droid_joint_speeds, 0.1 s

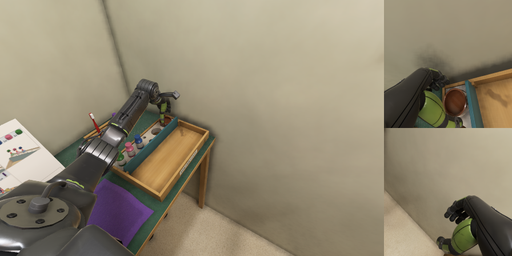R joints 2 54 24 126 64 -93 5, 386 -380 196, -1 -2 -100, 97 24 -1, 42, tips 15 18 124, 21 75 125, 4 75 125, -12 76 122, -28 78 109. L joints 43 40 -13 64 32 -70 13, 606 489 91, -2 -2 -100, -94 -35 3, 76, tips 15 -2 125, 21 -93 126, 5 -93 125, -12 -92 122, -27 -90 109. Torso joints 435. Base. Head 30 42. Camera 95 42 611, 64 37 -67, 50 -87 0

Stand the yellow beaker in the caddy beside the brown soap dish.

[0.00, 0.00, 0.00, 0.00, 0.00, 0.00, 0.00, 0.56, 0.000, 0.000, 0.000, 0.000, 0.000, 0.000, 0.000, 0.000, 0.000, 0.000, 0.000, 0.000, 0.000, 0.000, 0.000, 0.12, 0.13, 0.05, 0.28, 0.07, -0.38, 0.03, 0.22, 0.000, 0.000, 0.000, 0.000, 0.000, 0.000, 0.000, 0.000, 0.000, 0.000, 0.000, 0.000, 0.000, 0.000, 0.000, 0.000, 0.000, 0.000, 0.00, 0.00, 0.00]
